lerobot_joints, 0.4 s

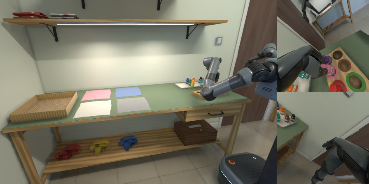R joints 29 61 -8 133 55 -100 48, 520 -249 205, 0 0 -100, 100 0 0, 96, tips 17 -13 122, 29 106 123, 6 107 125, -18 107 121. L joints 26 43 -10 124 78 -93 -20, 497 149 108, 0 -1 -100, -30 95 -1, 13, tips 17 -32 124, 25 -61 124, 6 -62 125, -14 -43 56. Torso joints 530. Base. Camera -601 1061 489, 92 -16 -36, -17 -98 -2
{"right_j1.pos": 29.4, "right_j2.pos": 61.2, "right_j3.pos": -7.7, "right_j4.pos": 133.1, "right_j5.pos": 55.4, "right_j6.pos": -99.8, "right_j7.pos": 48.2, "right_grip.pos": 100, "right_thumb_x.pos": 16.8, "right_thumb_y.pos": -12.6, "right_thumb_z.pos": 122.0, "right_index_x.pos": 29.1, "right_index_y.pos": 106.0, "right_index_z.pos": 123.5, "right_middle_x.pos": 5.6, "right_middle_y.pos": 106.9, "right_middle_z.pos": 124.6, "right_ring_x.pos": -18.0, "right_ring_y.pos": 106.8, "right_ring_z.pos": 121.1, "left_j1.pos": 26.0, "left_j2.pos": 43.3, "left_j3.pos": -9.8, "left_j4.pos": 123.5, "left_j5.pos": 78.2, "left_j6.pos": -92.8, "left_j7.pos": -20.2, "left_grip.pos": 14, "left_thumb_x.pos": 16.9, "left_thumb_y.pos": -31.6, "left_thumb_z.pos": 123.8, "left_index_x.pos": 24.8, "left_index_y.pos": -60.9, "left_index_z.pos": 124.4, "left_middle_x.pos": 5.6, "left_middle_y.pos": -62.2, "left_middle_z.pos": 125.2, "left_ring_x.pos": -13.6, "left_ring_y.pos": -42.9, "left_ring_z.pos": 56.3, "t1.pos": 529.9, "forward.pos": 0.0, "left.pos": 0.0, "turn_left.pos": 0.0}

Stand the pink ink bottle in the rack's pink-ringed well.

{"right_j1.pos": 29.4, "right_j2.pos": 61.2, "right_j3.pos": -7.7, "right_j4.pos": 133.1, "right_j5.pos": 55.4, "right_j6.pos": -99.8, "right_j7.pos": 48.2, "right_grip.pos": 100, "right_thumb_x.pos": 16.8, "right_thumb_y.pos": -12.6, "right_thumb_z.pos": 122.0, "right_index_x.pos": 29.1, "right_index_y.pos": 105.9, "right_index_z.pos": 123.5, "right_middle_x.pos": 5.6, "right_middle_y.pos": 106.9, "right_middle_z.pos": 124.6, "right_ring_x.pos": -18.0, "right_ring_y.pos": 106.8, "right_ring_z.pos": 121.1, "left_j1.pos": 25.2, "left_j2.pos": 43.1, "left_j3.pos": -10.5, "left_j4.pos": 123.3, "left_j5.pos": 77.3, "left_j6.pos": -91.9, "left_j7.pos": -21.0, "left_grip.pos": 0, "left_thumb_x.pos": 18.9, "left_thumb_y.pos": -49.8, "left_thumb_z.pos": 117.9, "left_index_x.pos": 23.8, "left_index_y.pos": -53.2, "left_index_z.pos": 121.7, "left_middle_x.pos": 5.6, "left_middle_y.pos": -51.9, "left_middle_z.pos": 120.5, "left_ring_x.pos": -13.3, "left_ring_y.pos": -42.2, "left_ring_z.pos": 56.6, "t1.pos": 529.9, "forward.pos": 0.0, "left.pos": 0.0, "turn_left.pos": 0.0}
